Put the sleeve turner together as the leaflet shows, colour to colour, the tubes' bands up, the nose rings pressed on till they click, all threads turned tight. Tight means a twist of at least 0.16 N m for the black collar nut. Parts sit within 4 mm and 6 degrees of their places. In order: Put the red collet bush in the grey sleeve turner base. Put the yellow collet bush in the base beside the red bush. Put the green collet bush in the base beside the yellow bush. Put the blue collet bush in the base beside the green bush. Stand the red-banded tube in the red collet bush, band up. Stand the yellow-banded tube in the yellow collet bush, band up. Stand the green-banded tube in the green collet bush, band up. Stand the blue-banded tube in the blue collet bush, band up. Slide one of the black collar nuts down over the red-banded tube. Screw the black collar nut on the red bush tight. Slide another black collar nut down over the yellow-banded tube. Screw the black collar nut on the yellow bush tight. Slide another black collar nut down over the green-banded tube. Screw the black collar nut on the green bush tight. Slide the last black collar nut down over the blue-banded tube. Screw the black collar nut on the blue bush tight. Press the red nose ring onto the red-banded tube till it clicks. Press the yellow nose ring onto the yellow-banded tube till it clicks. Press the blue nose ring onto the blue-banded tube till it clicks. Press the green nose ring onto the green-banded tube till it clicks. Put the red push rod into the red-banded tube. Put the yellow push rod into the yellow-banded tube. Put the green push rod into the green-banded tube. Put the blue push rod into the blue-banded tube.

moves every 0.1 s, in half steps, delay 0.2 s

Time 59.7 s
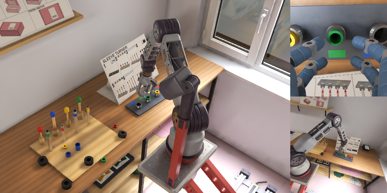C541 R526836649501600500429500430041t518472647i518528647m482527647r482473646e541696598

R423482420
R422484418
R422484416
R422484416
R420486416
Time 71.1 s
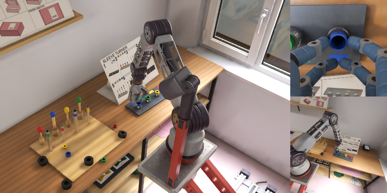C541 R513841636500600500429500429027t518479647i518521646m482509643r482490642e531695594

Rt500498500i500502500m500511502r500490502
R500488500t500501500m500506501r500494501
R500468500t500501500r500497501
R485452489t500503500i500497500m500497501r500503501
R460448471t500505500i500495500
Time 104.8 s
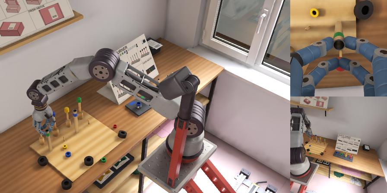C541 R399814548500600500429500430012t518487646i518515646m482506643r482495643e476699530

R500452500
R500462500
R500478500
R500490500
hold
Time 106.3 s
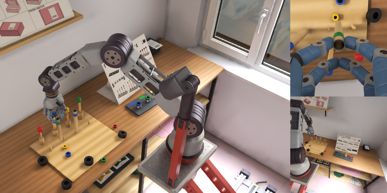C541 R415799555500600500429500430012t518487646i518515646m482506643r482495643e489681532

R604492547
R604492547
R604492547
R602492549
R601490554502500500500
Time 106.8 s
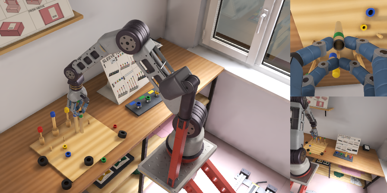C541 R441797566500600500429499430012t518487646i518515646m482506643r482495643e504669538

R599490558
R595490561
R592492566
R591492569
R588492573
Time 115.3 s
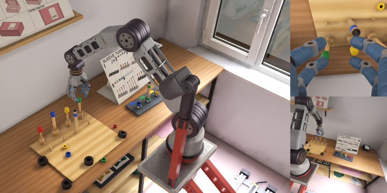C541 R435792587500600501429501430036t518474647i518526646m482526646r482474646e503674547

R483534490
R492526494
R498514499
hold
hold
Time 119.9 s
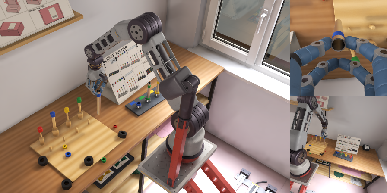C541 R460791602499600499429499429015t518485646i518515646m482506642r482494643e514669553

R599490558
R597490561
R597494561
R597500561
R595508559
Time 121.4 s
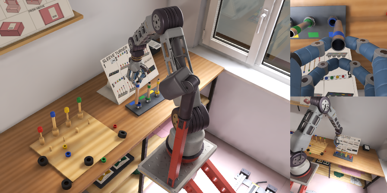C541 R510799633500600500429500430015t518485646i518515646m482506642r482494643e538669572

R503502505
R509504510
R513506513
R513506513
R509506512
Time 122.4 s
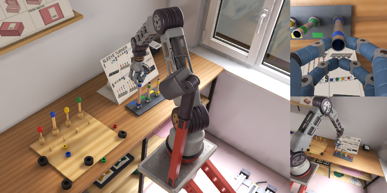C541 R513801636500600500429500430015t518485646i518515646m482506642r482494643e538671575

R500512500
R500514500
hold
hold
R500504500
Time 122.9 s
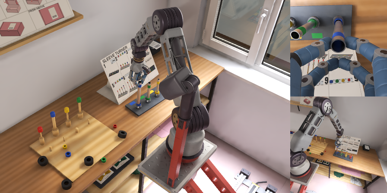C541 R513803636500600500429500430015t518485646i518515646m482506642r482494643e538671576

hold
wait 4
R500496500
R500488498
R497480495
R491476490
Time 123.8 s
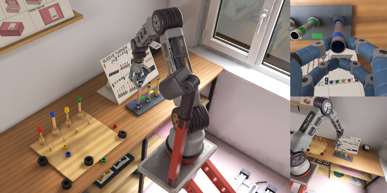C541 R513803636500600500429500430012t518486646i518513646m482506642r482494643e538672576

R487482487
R484490485
R487498487
R492498492
R497500495
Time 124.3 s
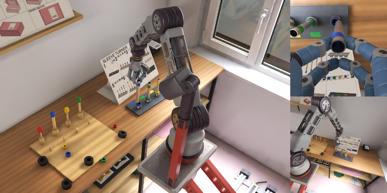C541 R511799634500600500429500430011t518486645i518513645m482506642r482494643e538669572

R498500499
hold
hold
hold
R507502504500500502500
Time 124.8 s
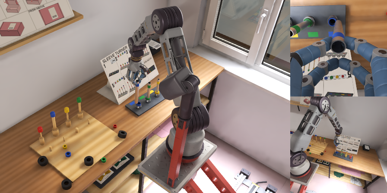C541 R509799633500600500429500430010t518487645i518512645m482506642r482494643e537669572

R514502509
R520504514500500502500
R518504514501500504500
R515506511
R510504508
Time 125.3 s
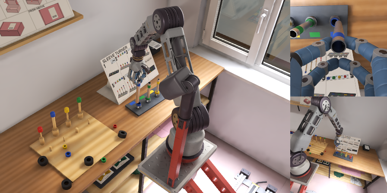C541 R512799634499600500429500430012t518486646i518514646m482506642r482494643e539669573

R505506503
R502508501
R500510500
R500512500
R500512500
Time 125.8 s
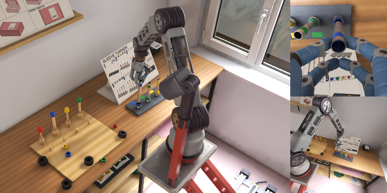C541 R514801636498600501429499430015t518485646i518515646m482506642r482494643e540670574

R500512500
hold
hold
hold
R500494500
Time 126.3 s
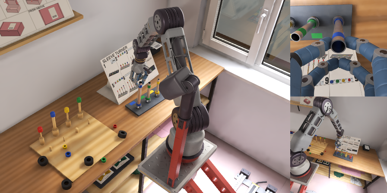C541 R514804636498600501429499430015t518485646i518515646m482506642r482494643e539671576

R500486500
R495478495
R490476492
R487482487
R486490485
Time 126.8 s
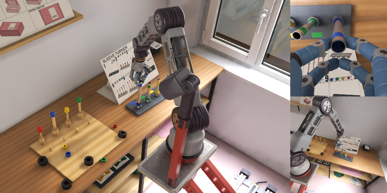C541 R514801635498600501429499430015t518485646i518515646m482506642r482494643e540670574

R488496486
R490496492
hold
R498500499
hold
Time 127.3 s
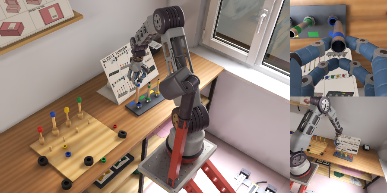C541 R511799632498600501429499430015t518485646i518515646m482506642r482494643e539668571

hold
hold
R505504505
R509508512498500499500
R512510516
R512510516498500499500
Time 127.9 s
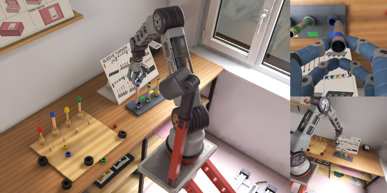C541 R511799633498600501429499430015t518485646i518515646m482506642r482494643e539668572

R513512513498500499500
R509512510
R503510505
R500510502
R500510500
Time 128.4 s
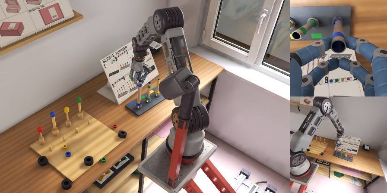C541 R514802636499600499429498430015t518485646i518515646m482506642r482494643e539671575

R500510500
R500512500
R500512500
Rt500513494i500479490r500510495
hold
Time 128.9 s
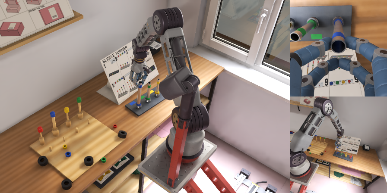C541 R514805636499600499429498430015t518485646i518515646m482506642r482494643e539672577

R500500500
hold
hold
R500506500
R500514500
R500524500
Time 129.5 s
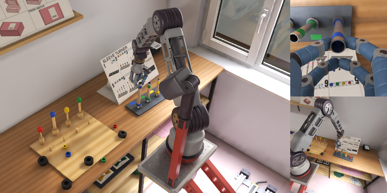C541 R514805636499600499429498430015t518484646i518515646m482506642r482494643e538673577

R500526500
R500526500
R500520500t500511496i500484494m500492497r500508497
R500514500t500504499i500494498m500497499r500503499
R500508500t500499500i500501500m500500499r500499500
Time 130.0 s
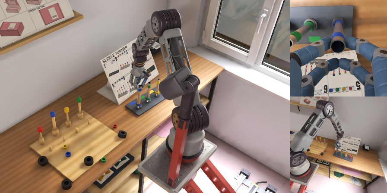C541 R514811636499600499429498430015t518484646i518515646m482506642r482494643e537676580

Rm500501500
Rt500499500r500499500
Rt500499500i500500499m500501500
Rt500497500i500502500m500503500r500497500
Rt500493500i500507500m500510502r500490502
Rt500493500i500508501m500513503r500486503
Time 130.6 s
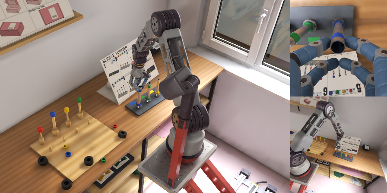C541 R514813636499600499429498430020t518482647i518517646m482508643r482493643e537677581

Rt500496500i500506500m500512503r500487503
Ri500503500m500509502r500491502
Ri500501500m500505501
Rt500498500i500502500m500505500r500496500
Rm500503500r500497500
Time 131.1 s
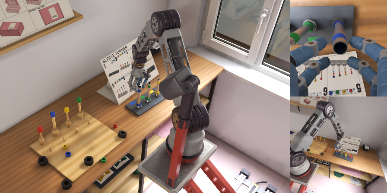C541 R514813636499600499429498430034t518475647i518525646m482523646r482477646e537677581

hold
hold
R500484500r500499500
R500464498
R492444483499502496500
R483438465498504490500t500499500i500501500m500502500r500499500
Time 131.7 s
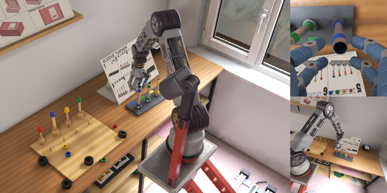C541 R514812636499600499429498430038t518473647i518526647m482526646r482474647e537676580

R470448437500508482500t500496500i500505500m500505500r500495500
R463468414501510477500t500492500i500508500m500509500r500492500
R455490398506512472500t500490500i500511500m500511500r500489500
R455502398511514469500t500492500i500509500m500509500r500491500
R455512400517514469500t500495500
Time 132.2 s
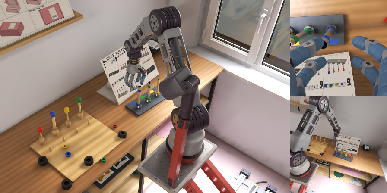C541 R509799625509600498426506433046t518469647i518530647m482530646r482470647e534668569

R458514403522512472500
R459516407527510477500
R460518413533508482500
R463520414536504489500
R465522416538502495500
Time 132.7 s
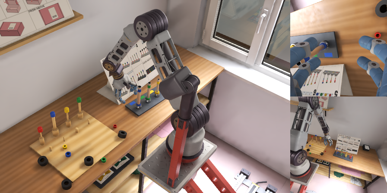C541 R498801600534593512424534445062t518461647i518539647m482539646r482461647e518666554

R465522416537500501500
R466522418537498508500
R468522417536494512500
R470524417533492517500
R470524417530492524500
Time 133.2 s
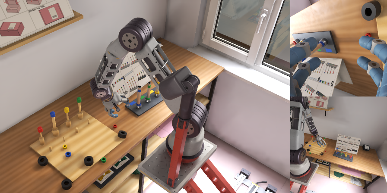C541 R490806580538584540425553460063t518461647i518539647m482539646r482461647e504669537

R468522419526490529500
R468524417522488530500
R470524417518488533500
R467526415512486534500
R467526415507486535500
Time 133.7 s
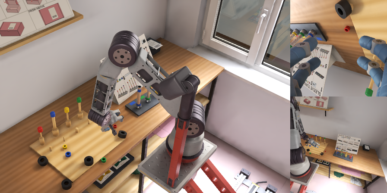C541 R481812560518576563418547467063t518461647i518539647m482539646r482461647e494673517

R465530414501486537500
R462532412499486537500
R458536411494486536500
R454542412492486535500
R451548423489488530500
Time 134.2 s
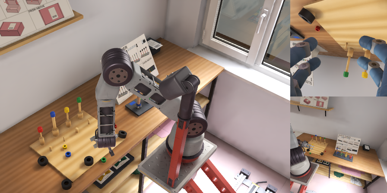C541 R472819538487572568412523459063t518461647i518539647m482539646r482461647e489679496

R452552440489490523500
R459548465493494514500
R468544485498498507500
R476532502
R485522508
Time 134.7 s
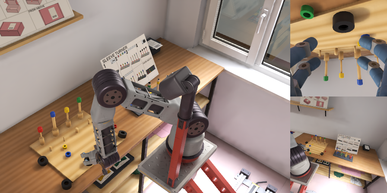C541 R460831521465571561413500450063t518461647i518539647m482539646r482461647e483691482

R494512508
hold
hold
hold
R497512511
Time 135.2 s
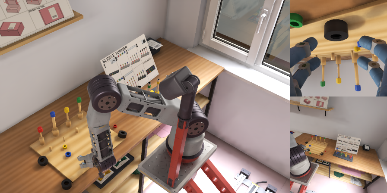C541 R456836522465571561413499451063t518461647i518539647m482539646r482461647e479697483

R495524520502500500500
R491534529
R488532528t500502500i500498500m500498500r500502500
R489526523t500503500i500496500m500496500r500504500
R491516514t500512498i500482497m500482497r500518497
R496508507t500502500i500498500m500498500r500502500
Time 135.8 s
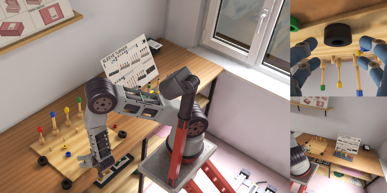C541 R454842527465570562413500451061t518462647i518538647m482538646r482461647e474704488

hold
Rt500495501i500508501
Rt500502500i500498500m500498500r500502500
Rt500507500i500492500m500492500r500508500
Rt500510500i500488500m500489500r500511500
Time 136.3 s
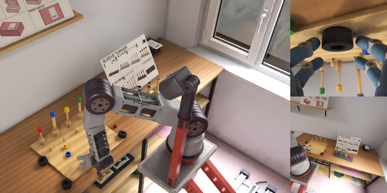C541 R453844529465570562413500451055t518464647i518535646m482534646r482465647e473705489

Rt500511500i500489500m500490500r500510500
Rt500499500i500501500m500496500r500505500
Rt500502499i500497499m500500501r500501500
Rt500514496i500480494m500486495r500515495
Rt500526491i500464486m500470486r500530486
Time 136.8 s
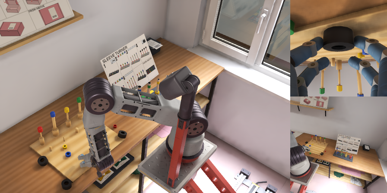C541 R453844529465570562413500451044t518471647i518530648m482523646r482477646e473705488

Rt500533486i500455478m500462479r500538479
R500492500m500475485r500525485
R500484500t500533486i500454477m500479489r500521489
R500470500
R500464500r500521488
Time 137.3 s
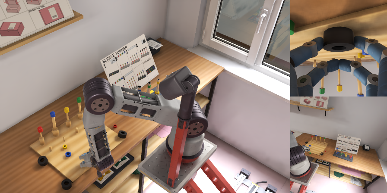C541 R453844529465570562413500451040t518473646i518528647m482505639r482495639e473705489

R500468500
R500480500
R500490500
hold
hold
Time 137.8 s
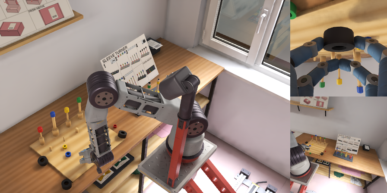C541 R453837529465570562413500450040t518473646i518528647m482505640r482495640e477698489

R506482509
R513464519500502498500
R528452540498504492500
R541454560499506486500
R552456578497508480500
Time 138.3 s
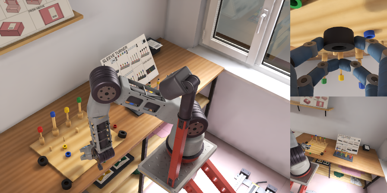C541 R455832531466571562413501451040t518473646i518528647m482505640r482495640e479693491

R558462587494510477500
R563468592490510478500
R564470594489508478500
R564470596487506479500
R564472596485506479500
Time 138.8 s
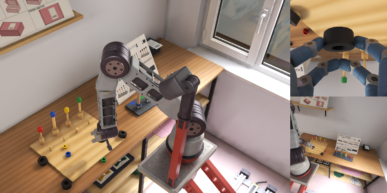C541 R469822551483579559411513457040t518473646i518528647m482505640r482495640e488679511

R564472596484506483500
R564472594484504485500
R566472595483502490500
R566472595484500492500
R568472595485500496500
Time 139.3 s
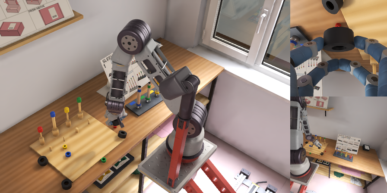C541 R486815575497588548412521457040t518473646i518528647m482505640r482495640e504668534

R566472593485498499500
R566472593486496503500
R568472593489494507500
R568474593492492508500
R568472595495492512500
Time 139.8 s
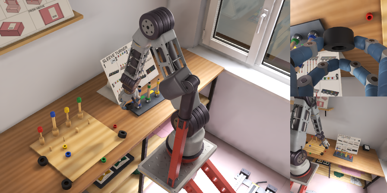C541 R503808598497594535413514453040t518473646i518528647m482505640r482495640e525661550

R568472593499492513500
R569472590501490514500
R567474589505488513500
R565474591508490515500
R565476591510490516500
